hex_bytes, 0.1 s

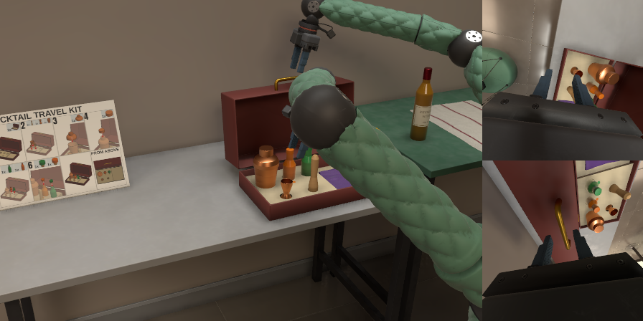R 191 587 1870, -24 97 -10, 39 0 -92, 40. L 158 696 1452, -23 97 9, -39 -17 91, 40. Base. Camera 956, 0 45 89, 100 0 0

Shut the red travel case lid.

7FF8048428017FD80EA2E800800800800800800A2E800800800
